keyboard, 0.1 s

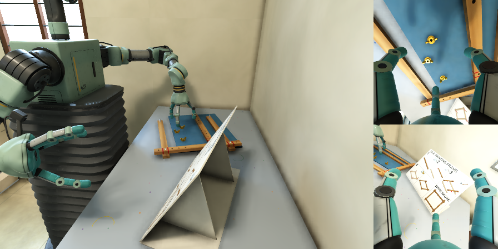R -245 257 427, 91 7 41, 41 4 -91, 142, tips 0 -82 147, 71 41 147, -71 41 147. L -22 418 1013, 7 100 0, 95 -7 31, 125, tips 0 70 147, 61 -35 147, -61 -35 147. Base. Camera 500, 1 41 91, 100 -1 0

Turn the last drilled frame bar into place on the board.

L> d18 r2 w8 e1 l3 x17 thumb 0 -2 0 index -3 3 0 middle 3 2 0
